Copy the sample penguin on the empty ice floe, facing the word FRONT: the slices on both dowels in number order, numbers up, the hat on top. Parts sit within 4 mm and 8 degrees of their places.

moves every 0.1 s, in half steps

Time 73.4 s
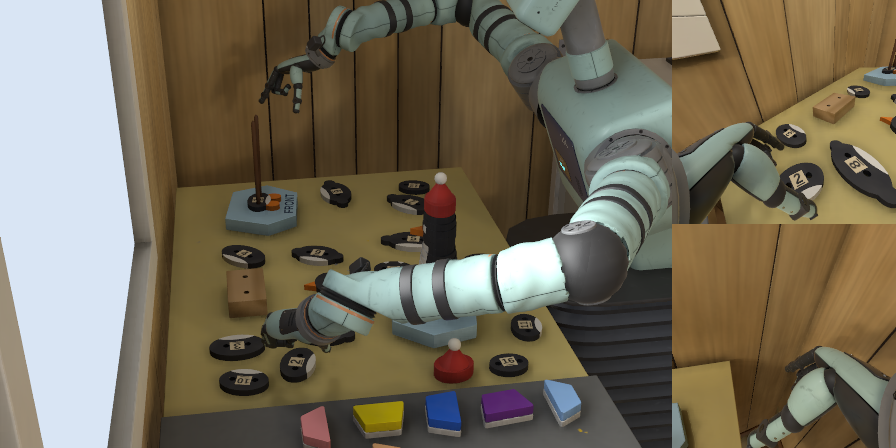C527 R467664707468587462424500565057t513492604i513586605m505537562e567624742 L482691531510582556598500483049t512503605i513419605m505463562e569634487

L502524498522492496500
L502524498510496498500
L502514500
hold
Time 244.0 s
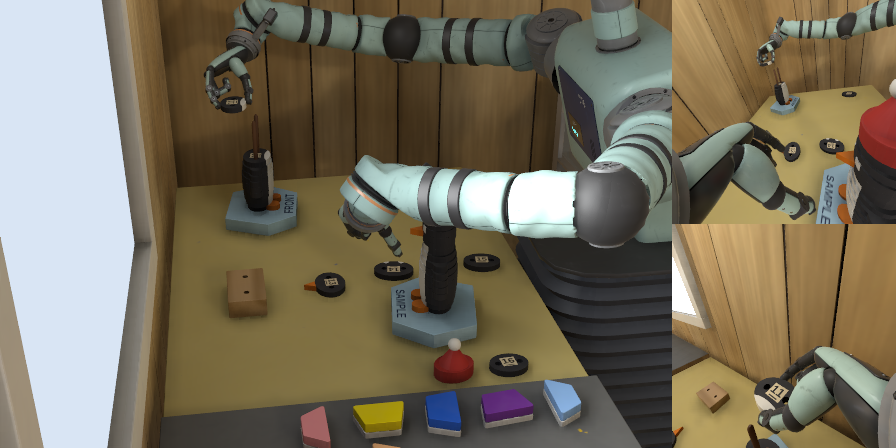C527 R450644656526567430406500465029t513510604i512565605m506538553e531632707 L511664557536587535570500428044t513500604i513423605m505464562e574617488

hold
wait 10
R516500502500504500500
R530506505500506500500
R540508507500508500500
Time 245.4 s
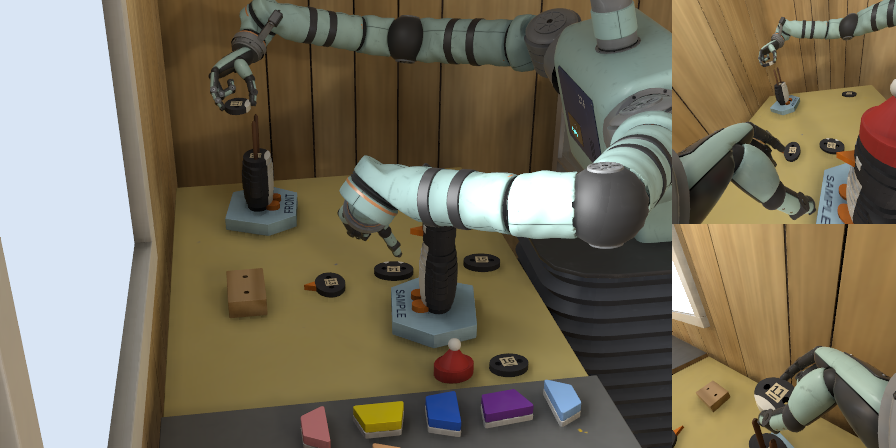C527 R453645656525567430406500467029t513510604i512565605m506538553e533634712 L511664557536587535570500428044t513500604i513423605m505464562e573617488

R544508507500510500500
R534510505498508500500
R518512502498504500500
R508514502
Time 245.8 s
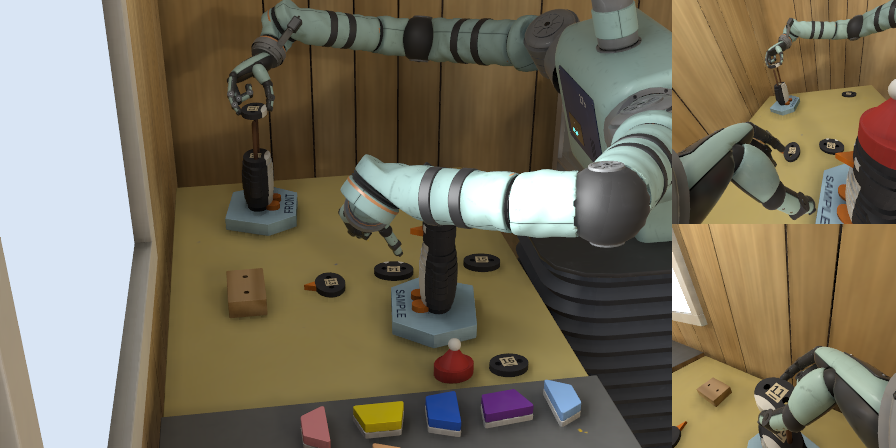C527 R459648657520567428404500473029t513510604i512565605m506538553e540636721 L511664558536587535570500428044t513500604i513423605m505464562e573617488

R502516500
R502522500500498500500
R502530500500496500500
R502546500500494500500e494520486
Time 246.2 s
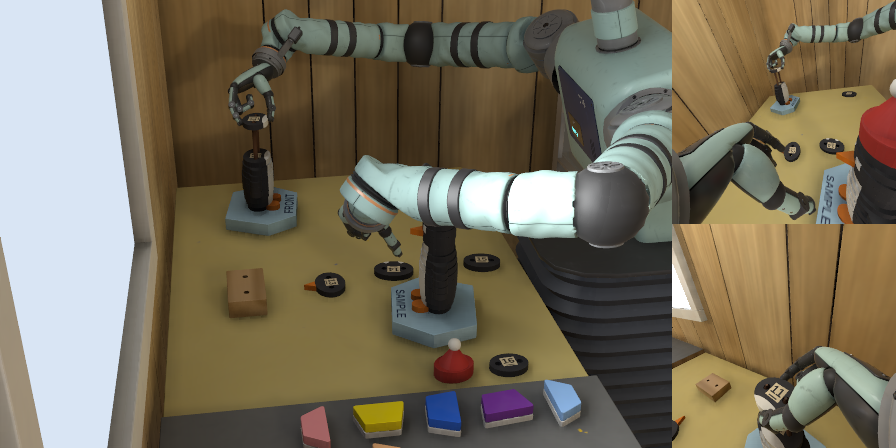C527 R459654657521567429404500471029t513510604i512565605m506538553e540639720 L511664558536587535570500428044t513500604i513423605m505464562e573617488

R500558498500492500500e492526482
R500552498500494500500
R502542498500496500500
R502526500
